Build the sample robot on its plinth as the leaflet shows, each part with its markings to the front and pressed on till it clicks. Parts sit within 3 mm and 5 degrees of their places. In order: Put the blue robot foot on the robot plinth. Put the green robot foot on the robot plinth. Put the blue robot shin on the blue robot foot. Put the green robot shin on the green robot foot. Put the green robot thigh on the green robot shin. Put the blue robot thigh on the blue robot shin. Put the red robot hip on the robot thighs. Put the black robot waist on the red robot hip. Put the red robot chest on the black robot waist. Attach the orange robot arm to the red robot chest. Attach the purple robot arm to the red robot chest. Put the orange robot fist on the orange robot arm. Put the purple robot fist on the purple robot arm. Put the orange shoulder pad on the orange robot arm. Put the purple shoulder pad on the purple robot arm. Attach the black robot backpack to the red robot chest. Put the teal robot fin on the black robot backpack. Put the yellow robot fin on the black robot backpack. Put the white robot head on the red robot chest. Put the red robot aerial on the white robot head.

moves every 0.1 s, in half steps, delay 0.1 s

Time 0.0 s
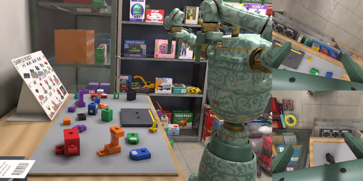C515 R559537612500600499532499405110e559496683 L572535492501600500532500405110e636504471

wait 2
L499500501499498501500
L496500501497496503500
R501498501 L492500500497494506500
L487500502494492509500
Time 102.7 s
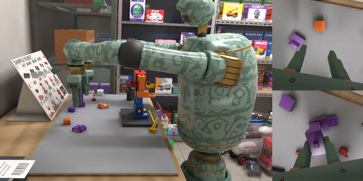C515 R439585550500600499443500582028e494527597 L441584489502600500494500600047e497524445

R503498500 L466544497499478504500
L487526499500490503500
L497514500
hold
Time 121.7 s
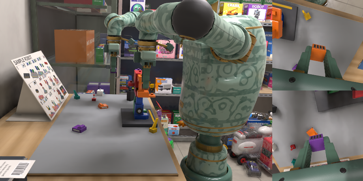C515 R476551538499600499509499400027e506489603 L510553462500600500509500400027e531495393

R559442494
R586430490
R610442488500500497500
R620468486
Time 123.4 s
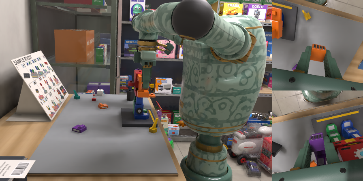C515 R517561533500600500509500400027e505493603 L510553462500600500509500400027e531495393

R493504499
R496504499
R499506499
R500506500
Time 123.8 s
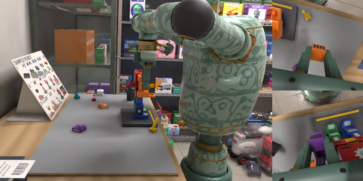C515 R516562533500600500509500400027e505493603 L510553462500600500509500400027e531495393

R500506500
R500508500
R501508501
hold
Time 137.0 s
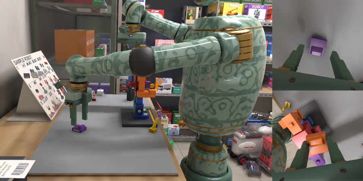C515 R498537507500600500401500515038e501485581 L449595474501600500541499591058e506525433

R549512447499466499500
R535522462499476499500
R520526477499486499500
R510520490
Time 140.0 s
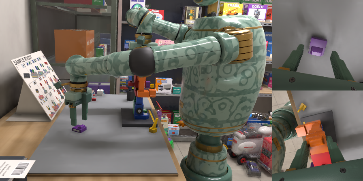C515 R508547496500600499400500491049e499489567 L449595474501600500541499591058e506525433

hold
R500500500
hold
hold
R500484503500498500500 L501508499
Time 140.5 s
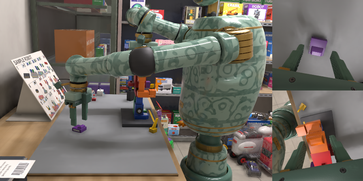C515 R508546496499600500400499491052e500488567 L449595474501600500541499591058e506525433

R500468508 L501518499500498500500
R499458527500494500500 L501526501
R496456547500488500522 L501528501
R493472569500482500500 L501524501
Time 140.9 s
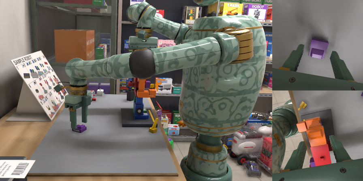C515 R508540498499600500401499489052e501485570 L449598473501600500540499592058e507528434

R492490588501476499500 L501518501499500501500
R491498598501474499500
R491500600500474500500 L500502500500500500460
R491502603500472500500 L501498499500500500460
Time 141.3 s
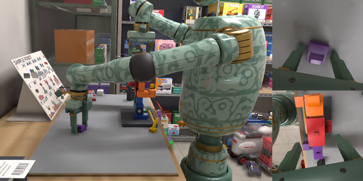C515 R506537516500600499404499472074e504483589 L449603474501600500540500591058e507530435

R491508603503472500500 L501498499500500500460
R491526603503474500500 L500498500500500500490
R489546602503474500500 L500500500500500500490
R491566603503472500500 L500500500500500500490
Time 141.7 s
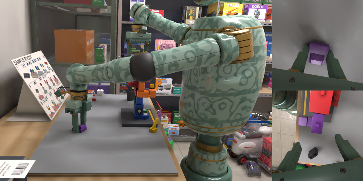C515 R503539539499600499412499453074e512485611 L449603474501600500540500591037e507530435

R491580603501472499500
R489586602501474499500
R489590602501474501500
R491590598501474501500 L503498500
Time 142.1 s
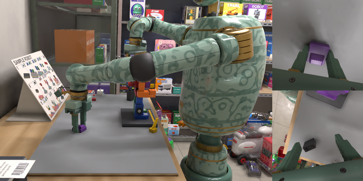C515 R501556561500600499424499435074e525496630 L449603474501600500540500591037e507530435

R492590593503474500500
R493580578501480501500
R495572559501486501500
R497550534503492500500
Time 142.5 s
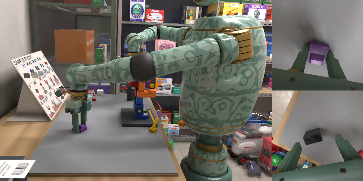C515 R498575581500600498437498423074e538506640 L449603474501600500540500591037e507530435

R500530514503496500500
R500512503
hold
R501500501
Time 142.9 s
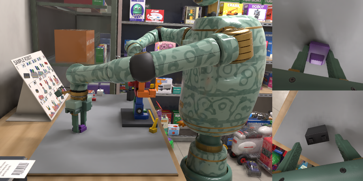C515 R498583585500600499440499420074e540509641 L449603474501600500540500591037e507530435

hold
hold
hold
L501488501500498500500
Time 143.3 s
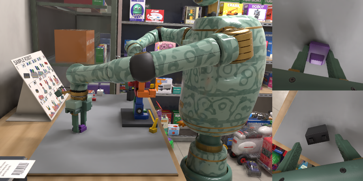C515 R498583586500600500440499420074e540509641 L449603474501600500540500591037e507530435

L506476506500494500500
L518454515500482500500
L533434529500468500500
L547418544500452500500
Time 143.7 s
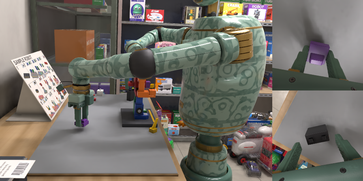C515 R498583586500600500440499420074e540509641 L452595476500600500531500595037e507527432

L558408558499438499500
L567406563500432497500
L570406566501430499500e494472511
L570404566500428497500
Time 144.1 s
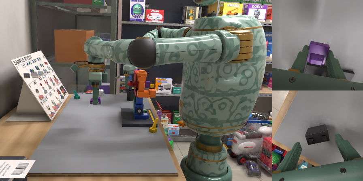C515 R498583586500600500440499420074e540509641 L465575489500600500484500599037e506519430

L570404566500428497500
L571404567499428499500
L568410567500428500500
L571420567501428499500
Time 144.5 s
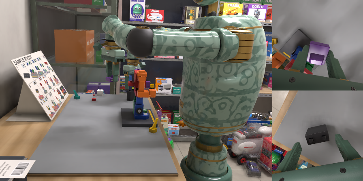C515 R498583586500600500440499420074e540509641 L479554503500600500435500576037e505511436

L571438567500428497500
L571460567499428499500
L568480565500430500500e498498562
L561492558501438499500e500498551
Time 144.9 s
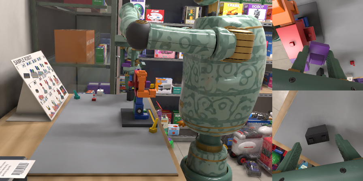C515 R498583586500600500440499420074e540509641 L495543519500600499404500530037e503507448

L554498551501446499500e503502548
L538504535501462501500
L523510520500478500500
L511512508501490499500
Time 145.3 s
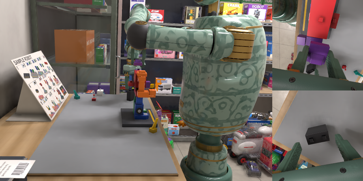C515 R498583586500600500440499420074e540508641 L505543528500600499400500494037e504507458

L503510503
hold
hold
L501500499
hold
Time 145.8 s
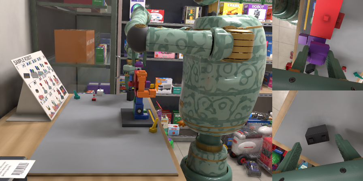C515 R498583586500600500440499420074e540509641 L505545529501600500400501492037e504509460

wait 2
L500504500500498500500
L500508500
L501510499
L501508499
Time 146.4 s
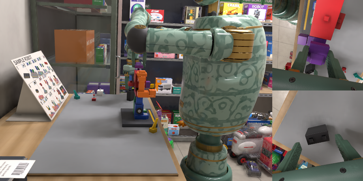C515 R498583586500600500440499420074e540509641 L505546529501600500400501491037e504510459

L500506500
L500506500
hold
hold
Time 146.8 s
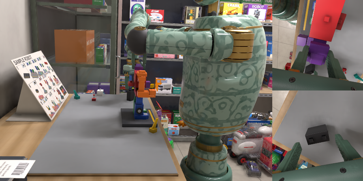C515 R498583586500600500440499420074e540509641 L505548529501600500400501491037e504512459

hold
L501506499
L501512499
L500510500
hold
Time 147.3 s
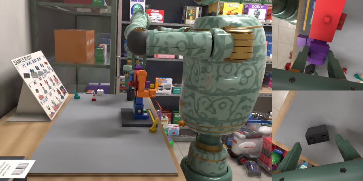C515 R498583586500600500440499420074e540509641 L505549529501600500400501491037e504512459

L501500499
L501494499
L501492499500500500500
hold
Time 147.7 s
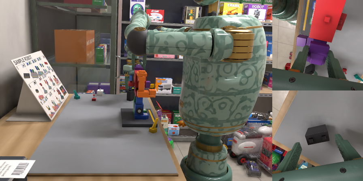C515 R498583586500600500440499420074e540509641 L505549529501600500400501491037e504512459

hold
L501494501
L501494501497500500514
hold
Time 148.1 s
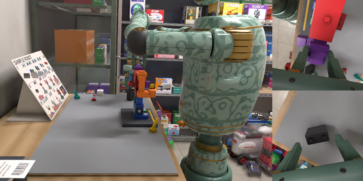C515 R498583585500600500440499420074e540509641 L505548529501600500400501491040e504512459

L503498500500500500500
L501500499
hold
hold
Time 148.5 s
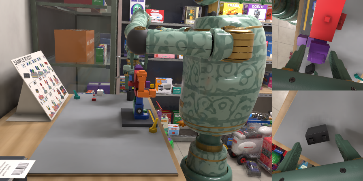C515 R498583586500600500440499420074e540509641 L505548529501600500400501491051e504512459

hold
R501508499 L500486497
R501518499 L501470490500504500500
R501528499 L501448470500510500500
R501536499499500501500 L505432446500516500492
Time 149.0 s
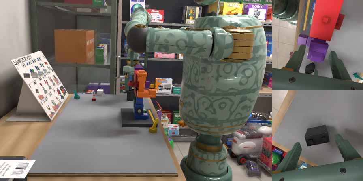C515 R498585585500600500440499420074e539509641 L505545528500600500400500492051e504509458

R501536499 L507440419500524500500
R501534499 L508460398499530499500
R501526499 L509488385499534499500
R501516499 L509512383499536499500
